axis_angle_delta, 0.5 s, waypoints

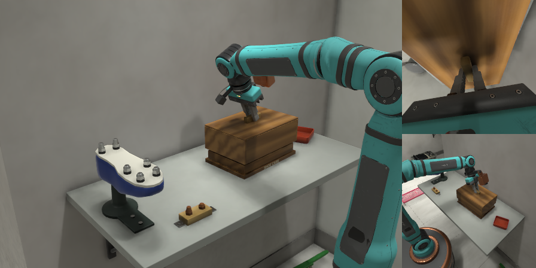R 575 5 154, 15 -41 -90, 94 35 0, 17. Camera -588 658 640, 86 -34 -38, -38 -92 -2

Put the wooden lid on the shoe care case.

position: 0.0 0.1 -1.4; gripper: 0.0
